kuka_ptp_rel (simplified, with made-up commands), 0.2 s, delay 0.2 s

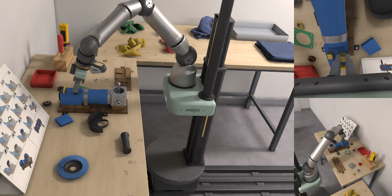R joints -5 40 43 83 -45 61 -121, 595 298 111, 29 -4 -96, 0 100 -4, 11. Torso joints 452. Camera 418 1464 847, -11 -83 -55, -99 7 8

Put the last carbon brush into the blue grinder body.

PTP_REL {A1 0.00, A2 0.26, A3 -0.46, A4 0.60, A5 -0.49, A6 -0.85, A7 0.26}
GRIP(1.0)
